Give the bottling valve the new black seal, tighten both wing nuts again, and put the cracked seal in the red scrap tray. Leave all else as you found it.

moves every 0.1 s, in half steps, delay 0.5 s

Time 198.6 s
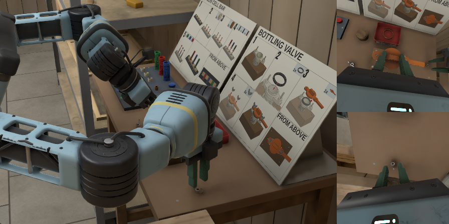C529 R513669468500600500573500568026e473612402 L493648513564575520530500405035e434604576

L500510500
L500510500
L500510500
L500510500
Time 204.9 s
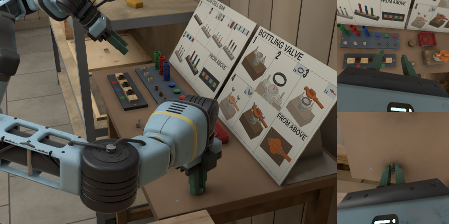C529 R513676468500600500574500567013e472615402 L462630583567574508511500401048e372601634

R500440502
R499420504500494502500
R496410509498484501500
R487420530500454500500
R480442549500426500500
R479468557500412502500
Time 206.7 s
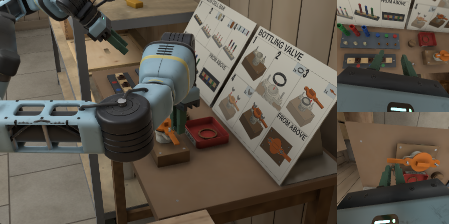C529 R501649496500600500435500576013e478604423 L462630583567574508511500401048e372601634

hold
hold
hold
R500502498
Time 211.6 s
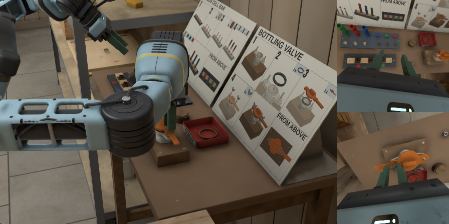C529 R496650503500600500468500595029e479606429 L462630583567574508511500401048e372601634

R491514496
R479506495
R470502503
R467500517
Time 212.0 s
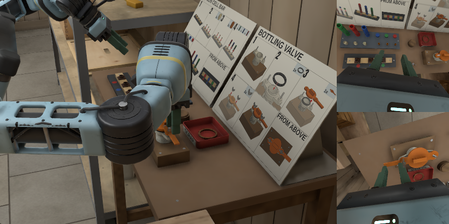C529 R498649496500600500468500595030e478605423 L462630583567574508511500401048e372601634

R480500532
R501500541
R524500537
R545500527
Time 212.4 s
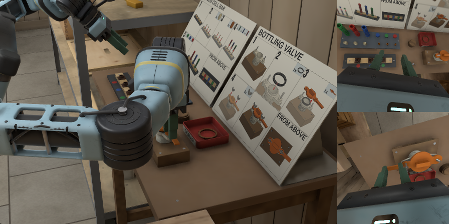C529 R496652495500600500467500595030e478607420 L462630583567574508511500401048e372601634

R552500506
R545500484
R522500466
R499500459
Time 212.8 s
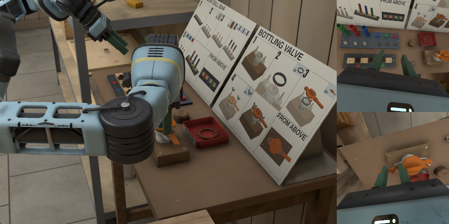C529 R493652501500600500468500595030e478607425 L462630583567574508511500401048e372601634

R474500463
R455502473
R450502494
R457500517
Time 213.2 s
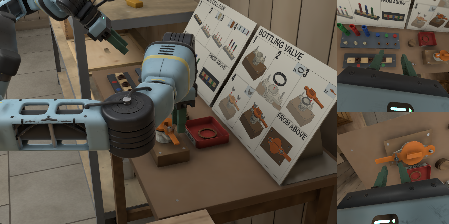C529 R502652501499600500467500595031e479607429 L462630583567574508511500401048e372601634

R478500534
R499502541
R522502536
R545500525
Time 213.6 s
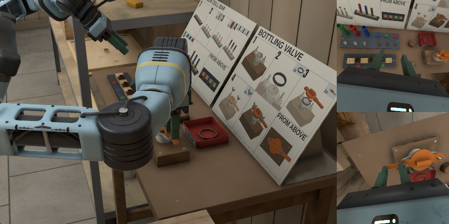C529 R496652495500600500468500595030e478607421 L462630583567574508511500401048e372601634

R552500506
R544500486
R522500468
R501500459
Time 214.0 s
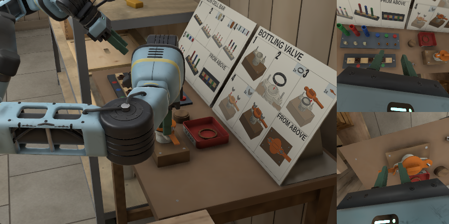C529 R493652501500600500468500595030e478608425 L462630583567574508511500401048e372601634

R476500462e495496454
R453502473e495496460
R450502494
R458500515
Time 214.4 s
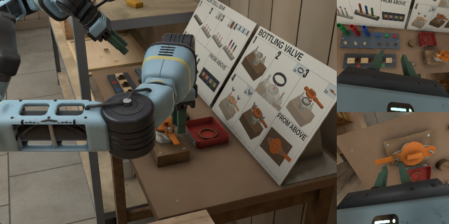C529 R502652501499600500467500595031e479607429 L462630583567574508511500401048e372601634

R478498532
R499500541
R524500538
R547500529
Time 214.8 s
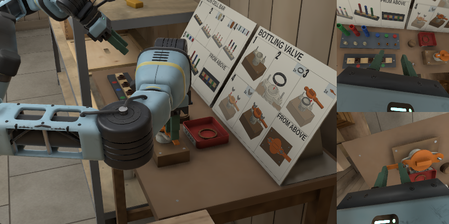C529 R496653495500600500468500595030e478607421 L462630583567574507511500401048e372601634

R552500506
R545500484
R522500468
R501500459
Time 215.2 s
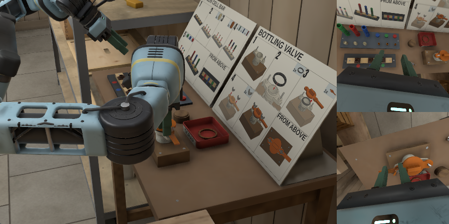C529 R493652501500600500468500595030e478607425 L462630583567574508511500401048e372601634

R476502462
R455502473
R450502494
R457500517
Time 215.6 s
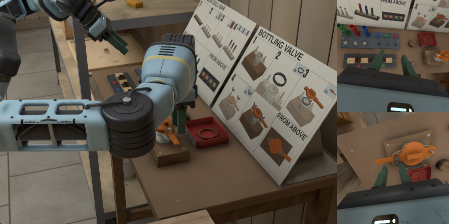C529 R502652501499600500467500595031e479607429 L462630583567574508511500401048e372601634

R478500534
R499500541
R515500534
R524500520500500500494
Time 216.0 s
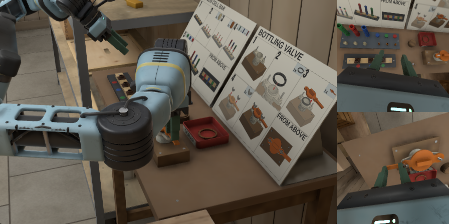C529 R496653495500600500468500595030e478607421 L462630583567574508511500401048e372601634

R520502513
R512504509
R505510505
R500512502
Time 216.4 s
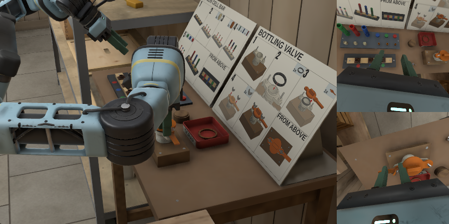C529 R493653501500600500468500595030e478608425 L462630583567574508511500401048e372601634

R498508500
R500504500
hold
R500500500500500500476
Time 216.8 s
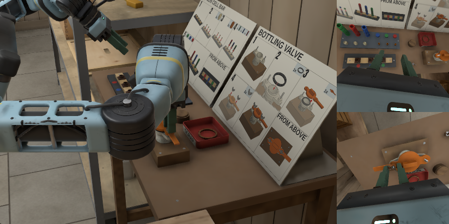C529 R496653504500600500468500595023e479608429 L462630583567574508511500401048e372601634

hold
hold
hold
hold
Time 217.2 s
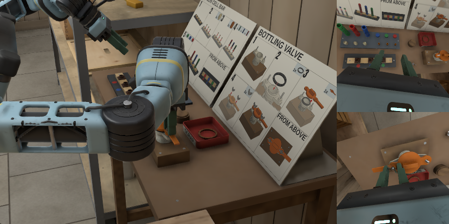C529 R496655504500600500468500595023e479608429 L462630583567574508511500401048e372601634

hold
R500500500500526500500
R500500500500554498500
R500500500500580498500
R500500500500598498500e500494500
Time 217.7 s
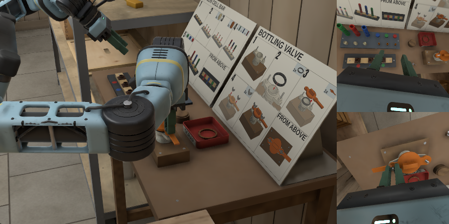C529 R496655504500600500468500595012e479609429 L462630583567574508511500401048e372601634

R500500500500606498500
R500500500500608498500
R500500500500608498500
R500500500500608498500
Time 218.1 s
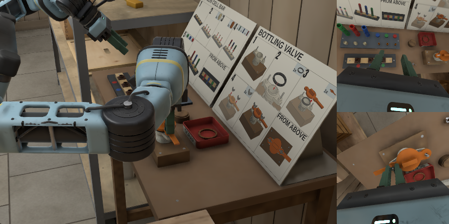C529 R496655504500600500495500600012e479609429 L462630583567574508511500401048e372601634

R500500500500608498500
R500500500500610498500
R500500500500610498500
R500500500499608498500
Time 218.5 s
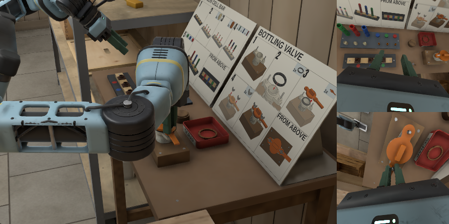C529 R496655504500600500560500580012e479608429 L462630583567574508511500401048e372601634

R500500500499608498500
R500500500499610498500e500496500
R500500500500610498500
R500500500500608498500
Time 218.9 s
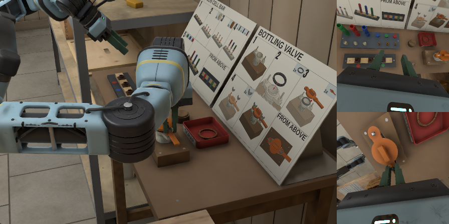C529 R496655504499600500600501500012e479609429 L462630583567574508511500401048e372601634

R500500500499608498500
R500500500499608498500
R500500500500592498500
R500500500500570498500
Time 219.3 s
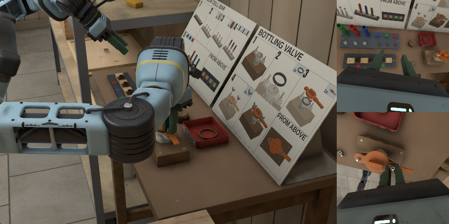C529 R496655504499600500569501427012e479610429 L462630583567574508511500401048e372601634

R500500500499540498500
hold
hold
R500500500500506500514
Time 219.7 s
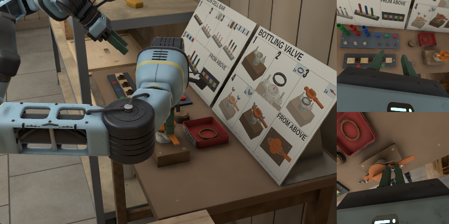C529 R496655504500600500498500400012e479610429 L462630583567574508511500401048e372601634

R500500500500506500508
hold
hold
R500498500
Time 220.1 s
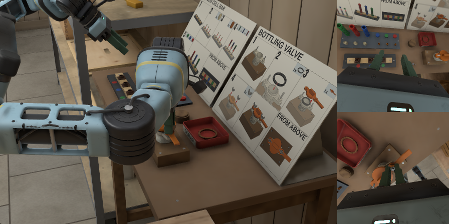C529 R496655504500600500476500403013e479611429 L462630583567574508511500401048e372601634

R500488500
R500476502500498500500
R496454507500490500500
R489440520500478500505
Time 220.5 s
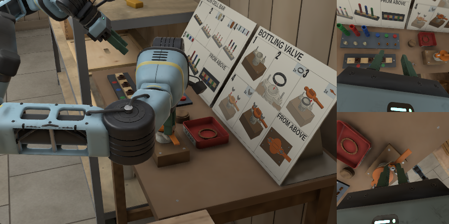C529 R496655504500600500474500404021e479611429 L462630583567574508511500401048e372601634

R472448549500448500500e499452541
R457468576500418500500e496450563
R450484589498404500500
R450496591498402501500
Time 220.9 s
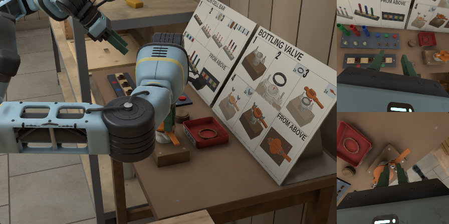C529 R496651504500600500475500403021e479609430 L462630583567574508511500401048e372601634

R450500591500400502500
R448502589502400500500
R449516587502402500500
R454536582500410500500
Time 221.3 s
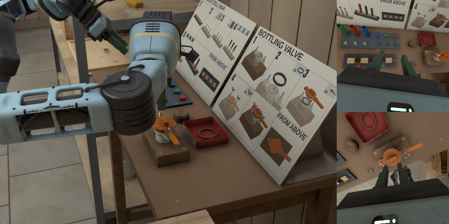C529 R489641516500600500521500402026e478600439 L462630583567574508511500401048e372601634

R468570556500438500500
R483596527500466500500
R496596509502486500500
R500580502
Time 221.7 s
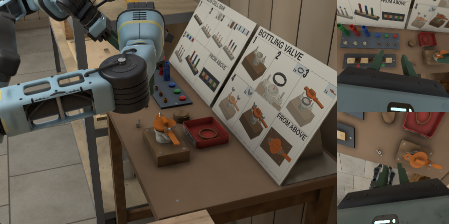C529 R477642536500600500582500443026e475599458 L462630583567574508511500401048e372601634

R500556498
R500534500
R500516500
hold
